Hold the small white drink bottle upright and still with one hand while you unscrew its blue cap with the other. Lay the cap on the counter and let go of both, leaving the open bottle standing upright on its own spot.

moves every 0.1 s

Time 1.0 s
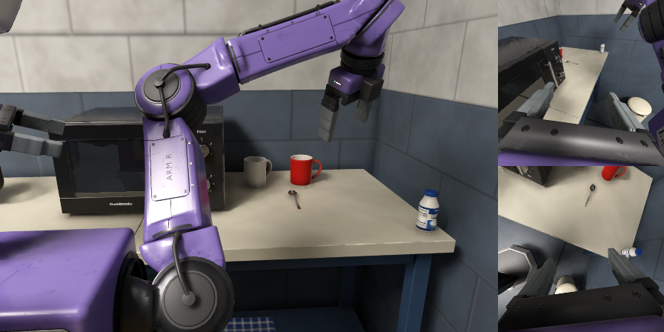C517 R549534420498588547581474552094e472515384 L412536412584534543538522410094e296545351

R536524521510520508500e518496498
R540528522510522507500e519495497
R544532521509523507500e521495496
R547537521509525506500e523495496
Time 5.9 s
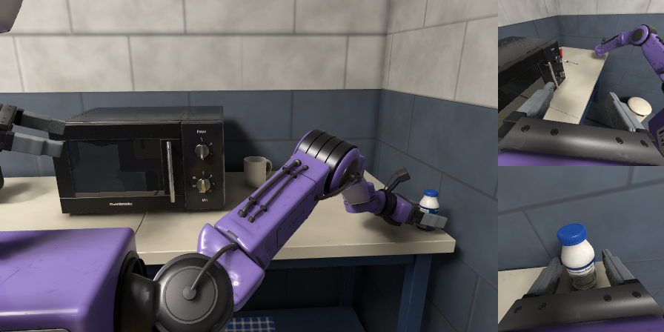C517 R621598456595530514514500401074e532541385 L412536412583534543538522410094e296545351

hold
R500500500500500500460
R500500500500500500460
R500500500500500500460
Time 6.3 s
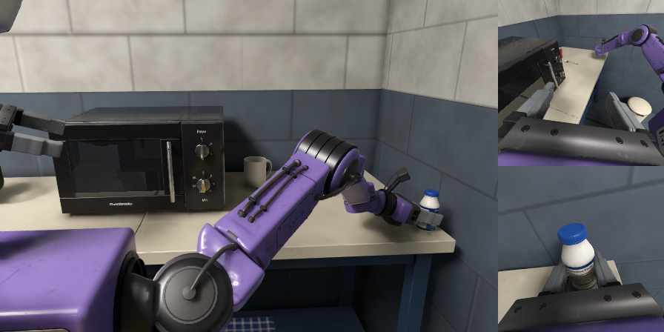C517 R621598456595530514514500401043e532541385 L412536412583534543538522410094e296545351

R500500500500500500490
R498498500500500500490 L500500500500500501464
R491491501500500500490 L498500504502500504500
R479483503500499500500 L497499508504499508500
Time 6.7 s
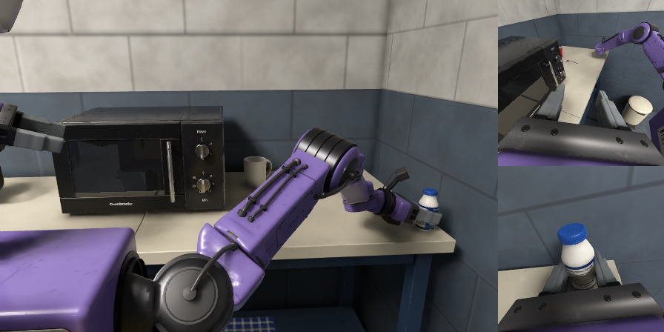C517 R620596457595530514515500401043e532540385 L412536413583535544537524410058e296545351

R462480505500493500500e484469490 L495499512506499512500
R447482506500487500500 L494500515507500516500
R436486507500484500500 L494502516508501519500
R431490506500483500500 L496502517508502521500
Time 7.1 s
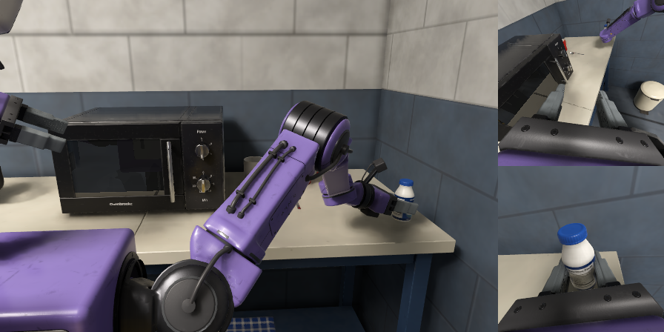C517 R602591459592529527528500404043e526529380 L410536418575546547531537413058e299540353

R429494506500484500500 L498503516508503521500
R428496505500484500500 L499504516507504521500
R427497505500485500500e478475487 L499505515506505521500
R426497504500485500500e477478489 L499506514505506521500
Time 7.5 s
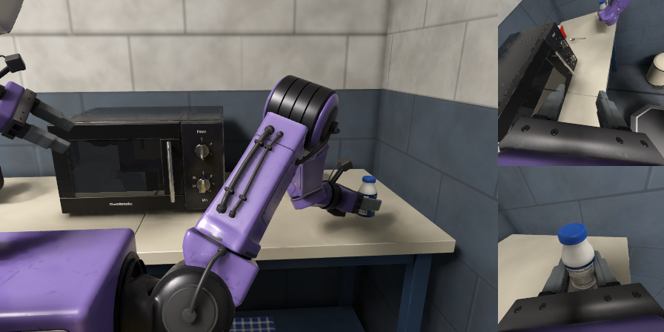C517 R581589460586529542543500410043e520519375 L409537423566558548518549415058e305533357

R426498503500486500500e477480491 L500506513504508520500
R427499502500486500500e478483491 L501507513504509520500
R427499501500487500500e479485493 L503507512503510520500
R427500501500487500500e478487494 L503508511503511519500
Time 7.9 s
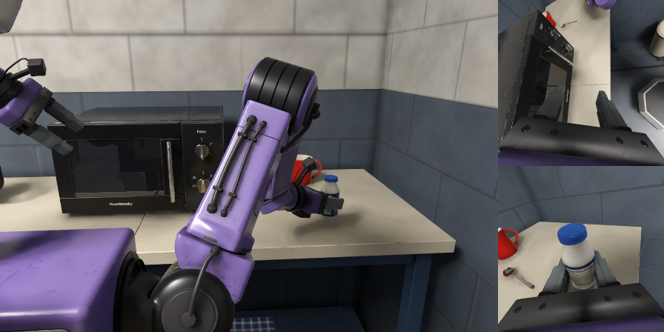C517 R557589461578529555557500418043e512513372 L410540427555571544497555416058e311527361

R426500500500487500500e478488496 L504508510502513519500
R426501499499487500500e477490497 L504509510501514518500
R426500499499488500500e477491498 L504510509501514517500
R426501498500488501500e477493499 L504510509500515517500
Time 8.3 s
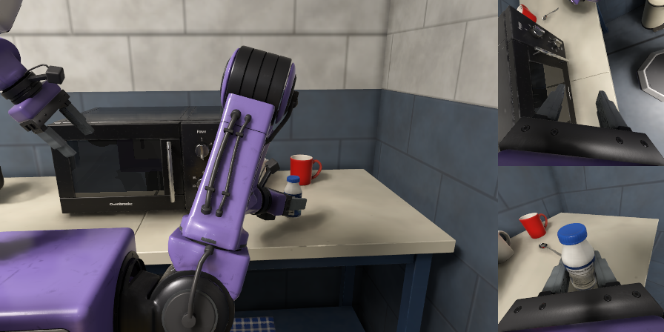C517 R529588460569529567570500428043e504509370 L411543431544582537470552420058e319523366

R426501497500488501500e476494500 L505510508500515516500
R426501496500488500500e475495501 L505510508499516516500
R426501496500488500500e475496502 L505511507499517515500
R426502495500488500500e474497503 L505511507499517514500
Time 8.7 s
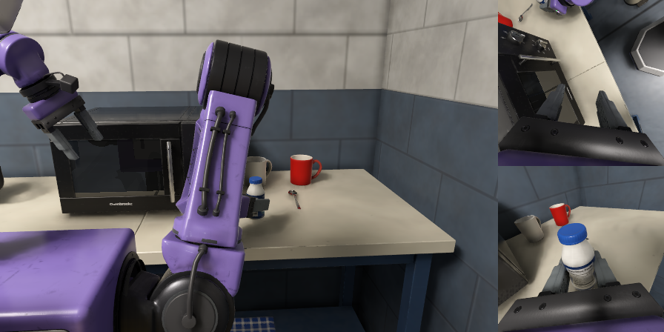C517 R508589459560529574578500437043e496507371 L413546433535589529449545427058e327520370

R426502495500488500500e474498504 L505512506499518513500
R426502493500488500500e473498504 L506511506498518513500
R425501493499488500500e473499503 L506512505498519513500
R426502491499488501500e472500503 L506512506497519512500
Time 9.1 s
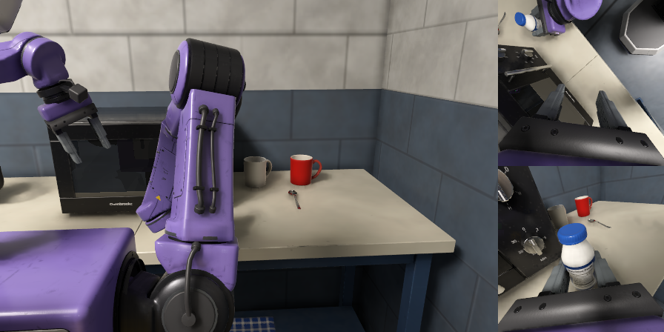C517 R480589457549529582586500449043e487507372 L415551436526595520426532441058e335519374

R426502491500488501500e471502503 L505513505497519512500
R426502490500488501500 L505513505497519511500
R425502489500488500500 L506513505497519511500
R426502487500489500500 L506514505497520510500
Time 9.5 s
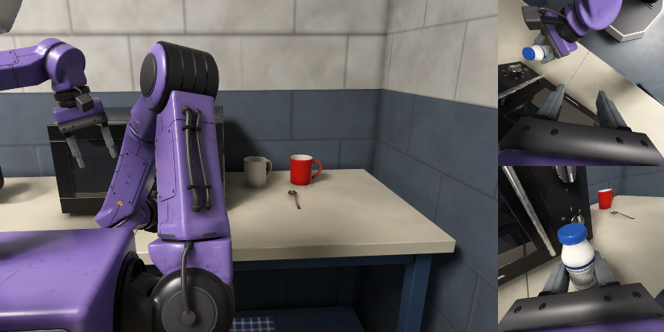C517 R456590453537529588592500461043e477507373 L416555437516598511411520458058e343519378

R428502486500489500500 L506514504497520510500
R431502485500489500500e478509508 L506514504496520510500
R437503485499490500500e481509509 L505514504496519509500
R446502486499491501500e486510511 L506515504496518508500
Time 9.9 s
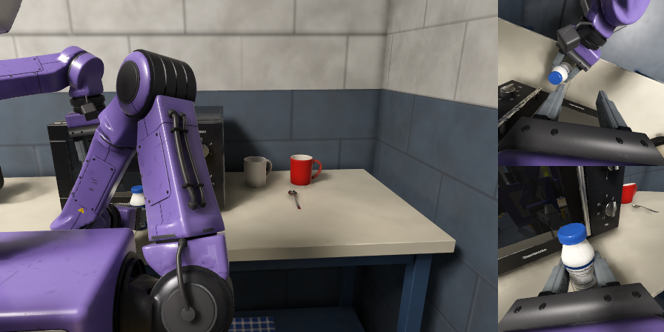C517 R433590448527529592596500472043e469510375 L418560439507600504402508479058e352520382

R456502489500493501500e490509512 L505514503497517507500
R465501491500494501500e492508509 L504513503497515506500
R478501494500496500500e494505506 L505514503498510505500
L506515503499506503500
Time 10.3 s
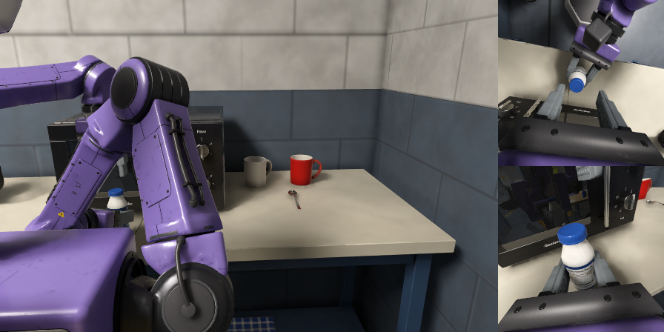C517 R422591445521530593598500478043e465513378 L420564440501600500400501495058e357521384

L505512502
hold
hold
hold
L500500500
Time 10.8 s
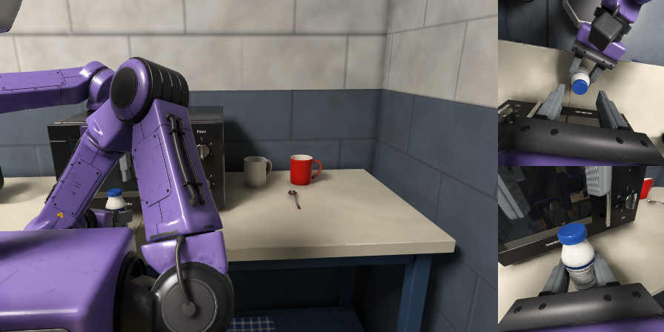C517 R422591445521530593598500478043e465513378 L421567440500600500400500496058e359522385

hold
L500504501
L501511502
L501517503
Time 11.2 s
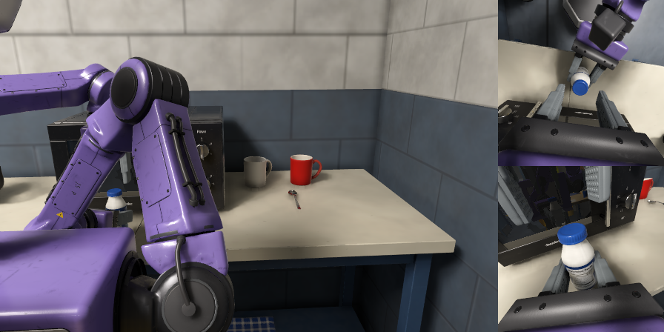C517 R422591445521530593598500478043e465513378 L421569441500600500400500496058e358523386

L501520503
L500519502
L500516501
L500511500
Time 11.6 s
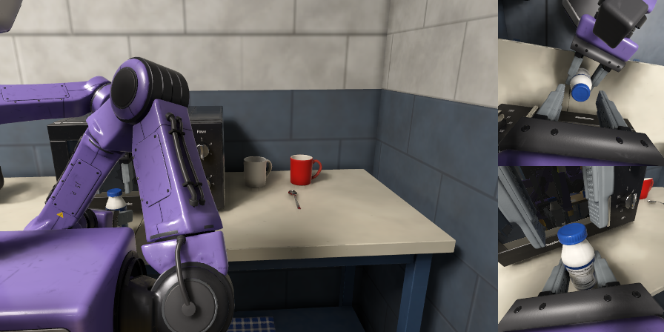C517 R422591445521530593598500478043e465513378 L421575442500600500400500496058e357525388

hold
hold
hold
L500500500500500500460
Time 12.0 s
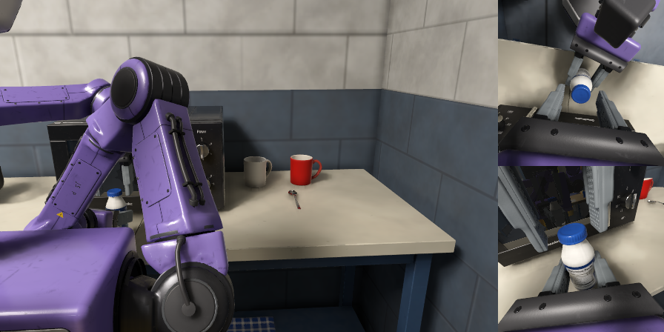C517 R422591445521530593598500478043e465513378 L421576442500600500400500496058e357525388

L500500500500500500460
L500500500500500500460
L500500499500500500467
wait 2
L500500500500494500500
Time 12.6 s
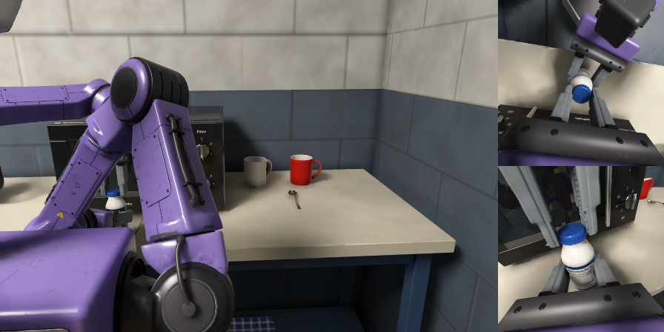C517 R422591445521530593598500478042e465513378 L421576442500600500400500496033e357525388

L500500500500482500500
R500500500 L500500500500466500500
L500500500500451500500
L500500499500441500500e504496496
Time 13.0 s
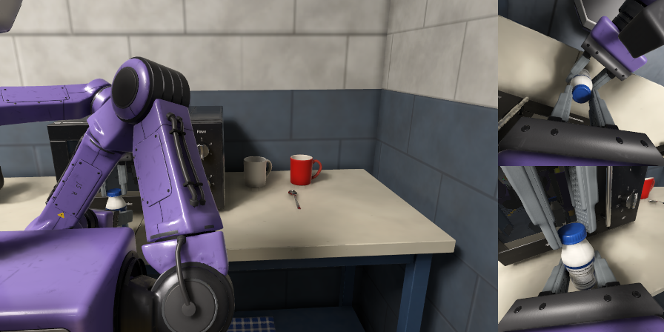C517 R422591445520530593598500479042e465513378 L421576442500600500406500466033e357525388

L500499499500436500500
L501499499500435500500
L501499500500435500500
L501499500500435499500
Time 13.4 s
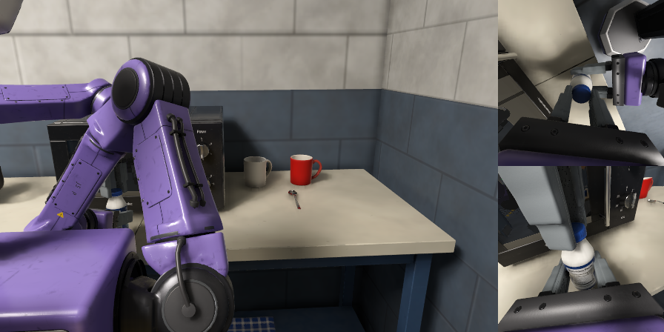C517 R422591445521530593598501478042e465513378 L421576442499600500454500411033e358524386

L501500500500435499500
L501499500500435499500e503495496
L501499500501435499500
L501499501501435499500
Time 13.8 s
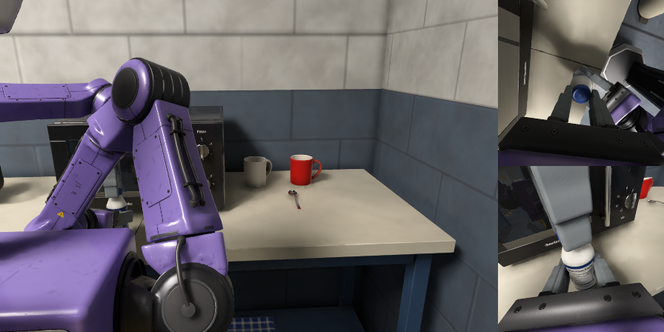C517 R422591445521530593598500478042e465513378 L421576441499600499527500404033e359522385

L501500501501435499500
L501500501501435499500
L501500501501435499500e505494494
R499499498 L501499501501435500500
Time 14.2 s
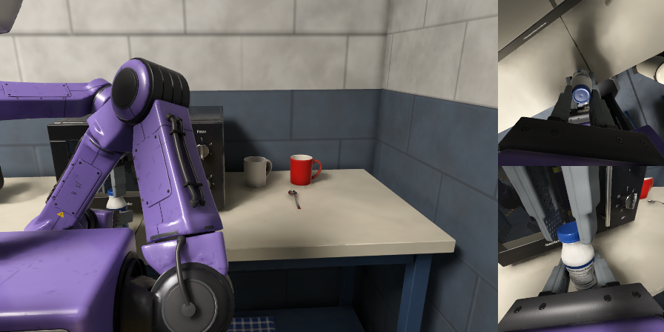C517 R422591445521530593598500478042e465513378 L421576441500600499586500448033e360521384

L500499501501435500500
L500499502501435500500
L500499502501435499500
L500500502501435499500
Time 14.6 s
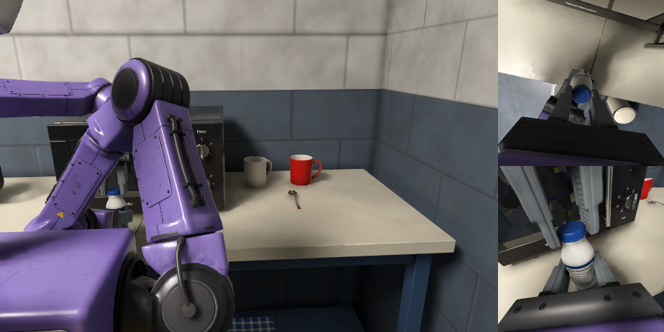C517 R422591445521530593598499479042e465513378 L421575441499600499598501521033e363519382

L500500502502435500500e506493492
L500500502501435500500
L500500502501435500500
L499500502501435500500
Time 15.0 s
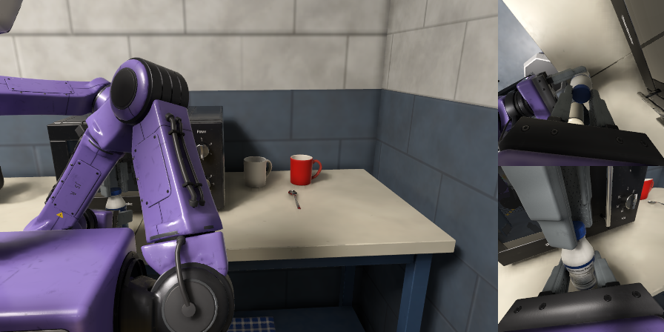C517 R422591445521530593598499479042e465513378 L421575441500600499557501582033e365517380

L499500502501435500500e510492490
L499500502501438500500
L499500501501445500500
L499498501501459501500
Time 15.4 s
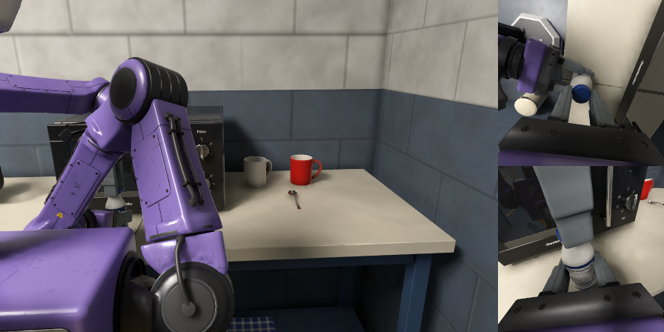C517 R422591445521529593598499479042e465513378 L421575441500600499489501599033e369515377

L499494501501476500500
L499492501
hold
L500496500
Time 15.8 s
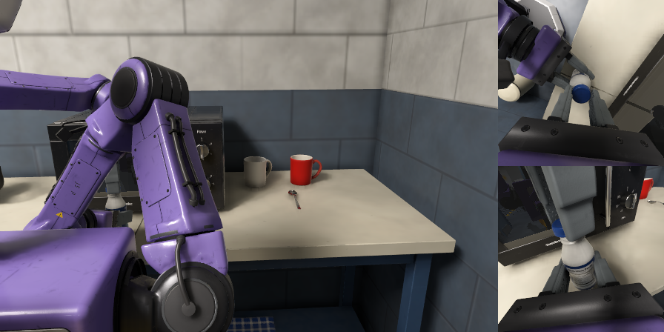C517 R422591445521530593598500478042e465513378 L421574442500600500468500595033e369514375

hold
hold
hold
hold
Le491505508
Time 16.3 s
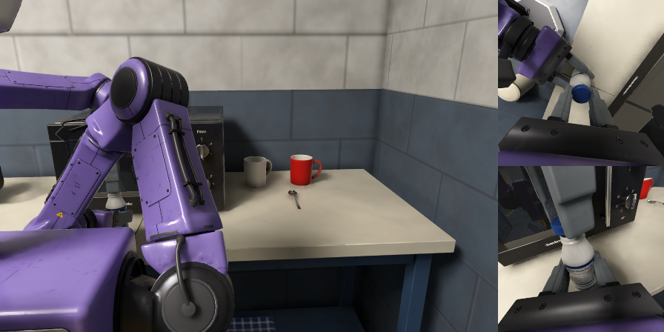C517 R422591445521530593598500478042e465513378 L421573442500600500468500595033e370514375

Le481511516
Le474517523
Le474521525
Le476524526
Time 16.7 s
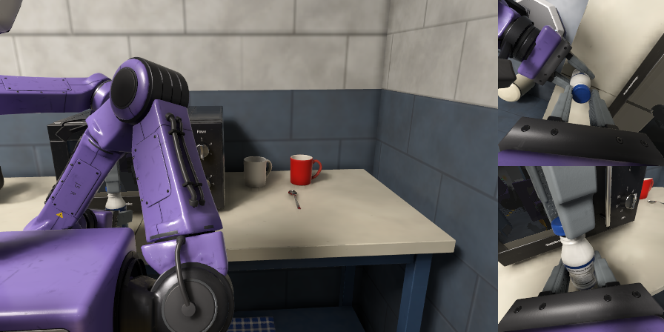C517 R422591445521530593598500478042e465513378 L421573442500600500468500595033e363519381

L500500500e479526525
Le482528524
R507500502500501500500 L500499500e487525520
R521499506500503500500 L500497500e494515512
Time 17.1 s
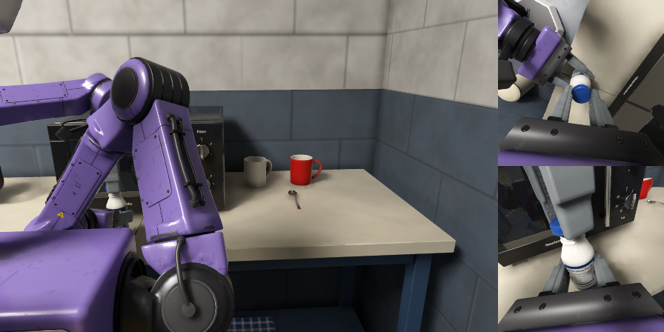C517 R422591445521530593598500478042e465513378 L421573442500600500468500595033e356527389

R538498511500506500500 L503494499500502500500e500506505
R555497514500509500500 L511493498501506499500
R566498515500511500500 L520494496502513497500
R571498515500511500500 L526496496504522495500
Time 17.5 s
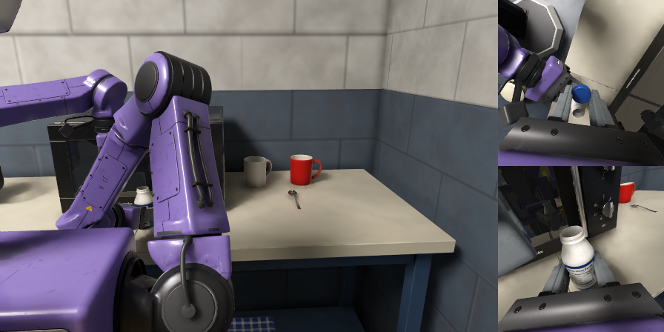C517 R441590450530530591595500469042e473511378 L425571441502600501477499597033e357529391

R573498515500511500500e535494495 L531498496506529493500
R573498513500512500500 L534501497507534492500
R574498511500512500500 L538503497509537492500
R574498510500512500500 L539505497510538492500
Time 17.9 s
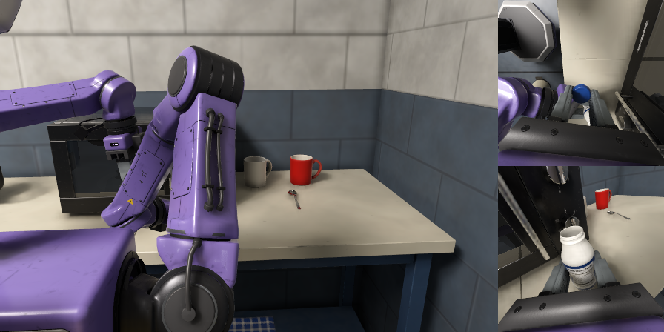C517 R462590454540530587591500458042e486509377 L435571440511599506510493599033e359531392

R574498510500512499500 L541507497511538492500
R574498509500512499500e530499491 L541508498512537493500
R574498507501512499500e528500490 L541509499513537493500
R574498506501512500500e528501490 L540509499514536494500
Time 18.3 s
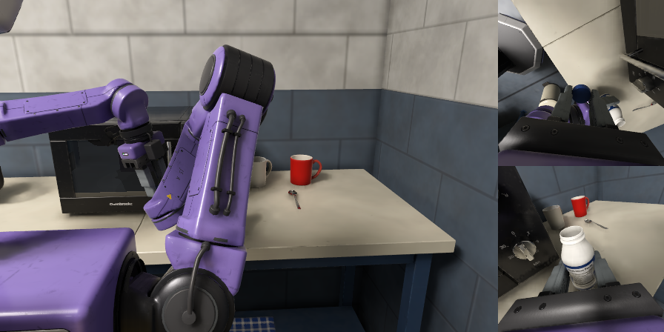C517 R487589458551530581584500446042e497509374 L448574440523597512550478584033e363535395

R574498505501512500500e528503491 L540509499516536494500
R575499505500512500500e527504491 L540509500517536495500
R575499505500512500500e526505492 L540510500518535496500
R574499504500512500500 L539511501519535496500
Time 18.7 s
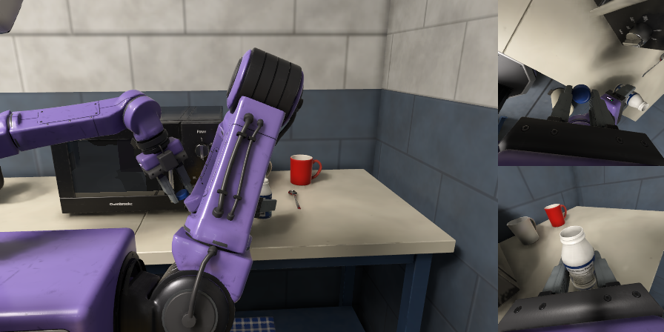C517 R512589460562530573576500435042e507510371 L462577440534592517577462551033e367539397

R574498503500512499500 L539511501520534497500
R574498502500513499500 L538512502521534497500
R575498501500513499500 L538512502522533498500
R575499501500513500500e520510498 L537513502523532498500
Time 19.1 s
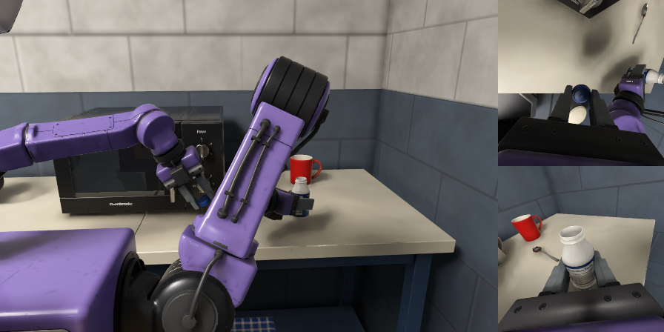C517 R540589461573530562565500424042e515513369 L477581440546586523588453501033e372544398

R575499500500513500500e518511500 L536513503524532498500
R574500499501513500500e517512502 L534513503525531499500
R574499498501514499500 L533514504526530500500
R574500498500514499500 L532515504527529500500
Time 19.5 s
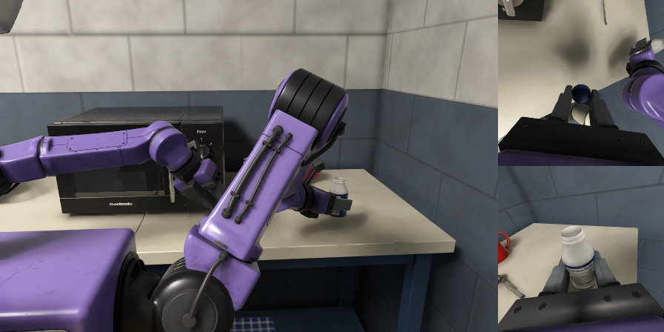C517 R565589461581530550553500415042e521517369 L488586441556578528580458457033e377549399

R574500497500515500500 L531516504528529501500
R574501496500515500500 L530516505528528501500
R574502495500515500500 L528516505528527501500
R573503494500516499500 L525516505528525502500
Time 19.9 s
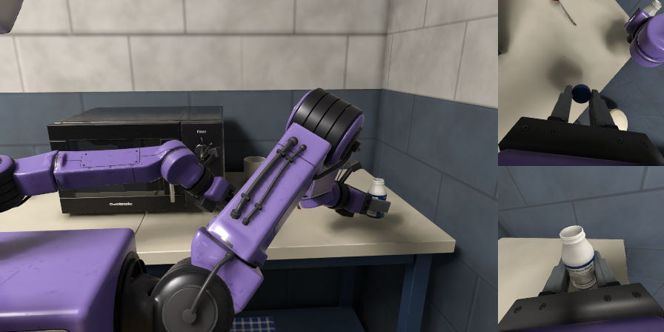C517 R590590459589530535537500407042e528524372 L498591443565569532561479423033e382554400

R571505494501517499500e513528520 L522517505526521502500
R566506493501517499500e511530522 L520518505520515501500
R558508493501515500500e509530521 L518520504513510500500
R547510494500512500500e508529517 L515522504507505500500
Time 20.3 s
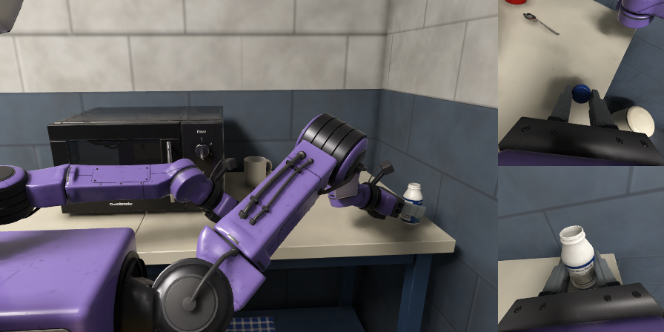C517 R612593457594530518519500402042e532534379 L505597444570563535546499411033e386560399

R535511496 L511520502
R523512497500504499500 L506517502
R513510499 L503512500
R505507499 L500507500
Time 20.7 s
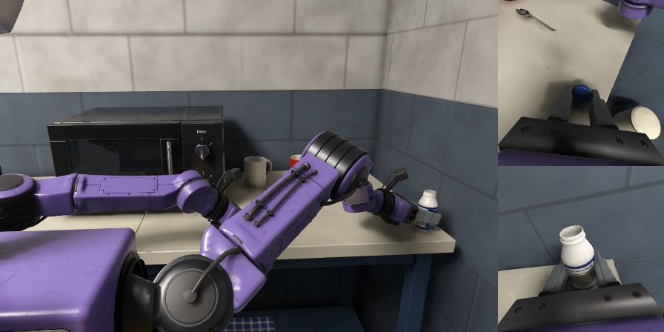C517 R620597456595529513514500401042e534541383 L508603445570562535545500411033e390563399

hold
hold
hold
hold
R500500501500500501533 L500500500500500500518
